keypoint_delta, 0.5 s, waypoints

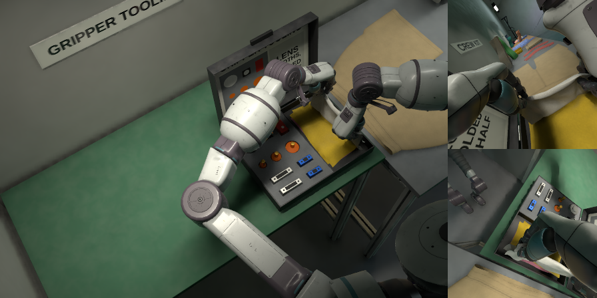R 367 1389 838, 39 88 26, -76 47 -45, 0, tips 20 49 154, 30 64 155, 6 62 155. L 274 1358 985, 21 97 13, -79 25 -56, 0, tips 21 -51 151, 31 -67 154, 6 -65 152. Base. Camera 1490, -4 87 49, 100 4 0

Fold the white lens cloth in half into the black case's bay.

R496505498501498500501498500t504527490i499482492m501491495 L495506497t502484494i498512495m500502499 B500500500
